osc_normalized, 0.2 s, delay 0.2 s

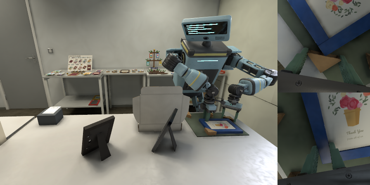R 459 -120 37, -5 -1 -100, 100 -4 -5, 26. L 450 53 23, 12 -13 -98, -74 -67 0, 68. Base. Camera 1326 -647 536, -94 7 -32, 8 100 0

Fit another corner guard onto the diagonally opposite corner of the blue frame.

[0.000, 0.000, 0.000, 0.000, 0.000, 0.000, 0.72, 0.020, -0.019, 0.000, -0.005, -0.001, 0.017, -0.14, 0.000, 0.000, 0.000]
